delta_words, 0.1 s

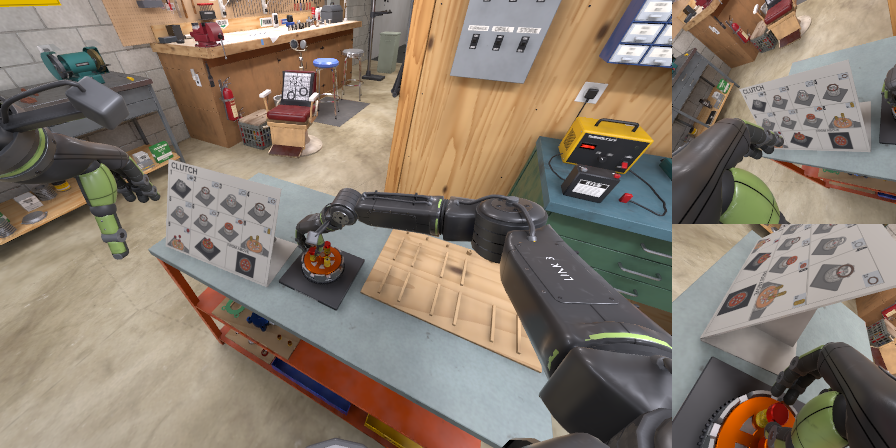R -69 541 485, 0 100 1, -82 -1 58, 24, tips 14 28 124, 24 67 126, 6 67 126, -10 42 59, -22 40 55. L -277 231 264, 1 100 0, 22 0 -97, 96, tips 15 12 123, 21 -106 124, 4 -106 125, -13 -107 122, -28 -104 102. Base. Camera 657, 0 67 74, 100 0 0

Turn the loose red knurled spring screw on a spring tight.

R right 2 away 2 ccw 16 close 1t501500500i499500500m500500500r500499506l501498503 L right 0 B500500500
